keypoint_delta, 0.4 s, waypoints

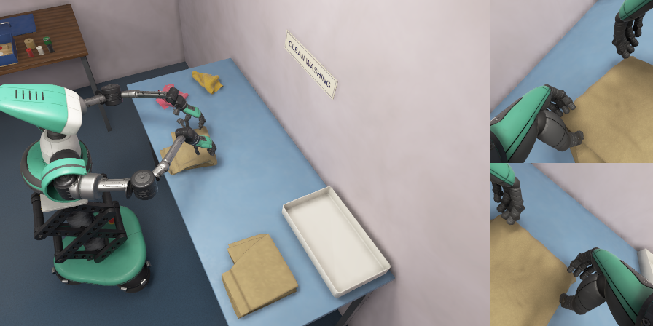R -177 1423 1240, -8 100 3, 89 6 45, 42, tips 15 18 124, 21 75 125, 4 76 125, -13 76 122, -28 78 110. L -239 1425 1415, -5 100 -8, -99 -6 -12, 43, tips 15 -18 125, 21 -75 125, 4 -76 126, -13 -76 122, -27 -78 110. Base. Camera 2320, 2 77 63, 100 -2 0

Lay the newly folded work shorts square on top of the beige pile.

R547519529487496496494502500t500498500i500501500m500500500l500500500 L556520536486496497494502498t500500500i500500500m500500500r500499500 B500500500
